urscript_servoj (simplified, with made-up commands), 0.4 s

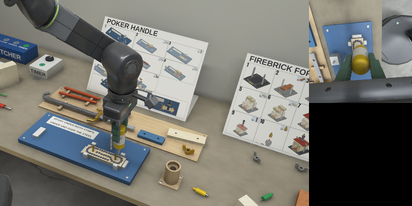R joints 64 33 96 0 50 62, 196 -423 148, 0 0 -100, -82 58 0, 31. Torso joints 472. Base. Camera -494 -298 772, 77 -24 -59, -23 -97 10
servoj([1.1117, 0.5766, 1.6836, 0.0015, 0.8808, 1.0740])
rq_move(184)
set_torso([0.472])
set_base([0.000, 0.000, 0.0000])

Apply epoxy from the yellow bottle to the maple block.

servoj([1.2432, 0.6884, 1.4516, 0.0008, 1.0019, 0.9427])
rq_move(189)
